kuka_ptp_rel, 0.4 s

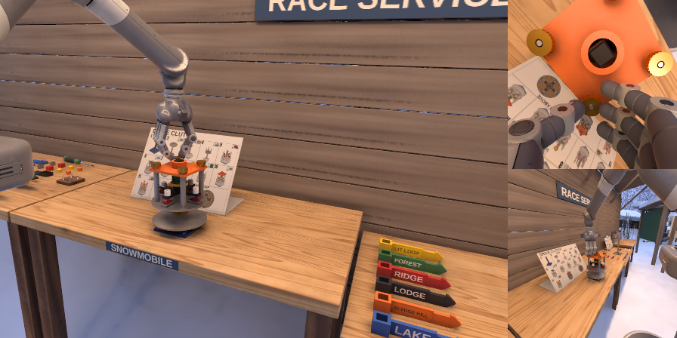R joints -20 42 -40 97 16 62 172, 629 -91 239, 0 0 -100, -75 66 0, 17, tips 0 -22 176, 30 18 178, 0 19 178, -30 18 178. Torso joints 874. Base. Camera -290 -714 496, 90 34 -27, 36 -93 5

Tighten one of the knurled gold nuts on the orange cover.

PTP_REL {A1 -13.92, A2 13.94, A3 -24.58, A4 0.34, A5 18.30, A6 14.71, A7 0.36}
GRIP(2.3)
SET_thumb({thumb_x 0.0, thumb_y 0.9, thumb_z -0.9})
SET_middle({middle_x 0.0, middle_y -0.6, middle_z -1.1})
